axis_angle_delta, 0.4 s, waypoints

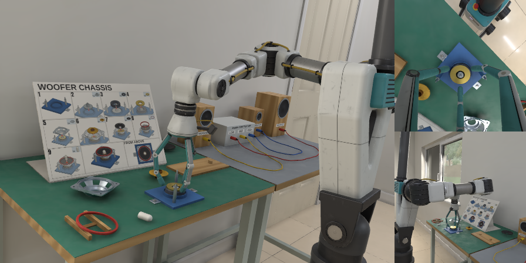R 448 95 41, 0 0 -100, -18 98 0, 64, tips 0 -38 199, 33 19 200, -33 19 200. Base. Camera -217 824 435, 63 -74 -23, -74 -66 12

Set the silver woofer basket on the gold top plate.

position: 0.3 0.4 2.2; rotation: 0.07 0.12 -0.99 0.8; gripper: 6.4; thumb: 0.0 0.0 0.0; index: 0.0 0.0 0.0; middle: 0.0 0.0 0.0
base: 0.0 0.0 0.0
